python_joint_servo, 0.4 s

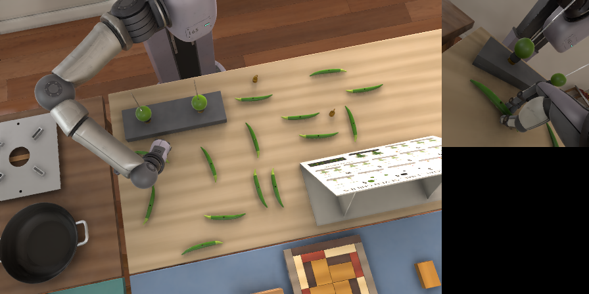R joints 111 73 47 99 -53 -87 -118, 339 -282 13, -8 -2 -100, -69 72 4, 12, tips 13 19 105, 20 43 106, 6 43 106, -8 34 55. Torso joints 710. Base. Camera 738 -258 1109, -28 13 -95, 51 86 -3
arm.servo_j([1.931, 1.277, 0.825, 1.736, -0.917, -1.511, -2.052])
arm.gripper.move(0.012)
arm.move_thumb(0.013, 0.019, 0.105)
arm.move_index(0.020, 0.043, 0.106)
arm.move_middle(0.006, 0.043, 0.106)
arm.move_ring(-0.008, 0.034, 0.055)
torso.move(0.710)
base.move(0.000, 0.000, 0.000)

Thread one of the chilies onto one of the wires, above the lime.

arm.servo_j([1.920, 1.271, 0.822, 1.729, -0.907, -1.508, -2.061])
arm.gripper.move(0.000)
arm.move_thumb(0.013, 0.033, 0.102)
arm.move_index(0.019, 0.037, 0.103)
arm.move_middle(0.005, 0.038, 0.103)
arm.move_ring(-0.008, 0.034, 0.054)
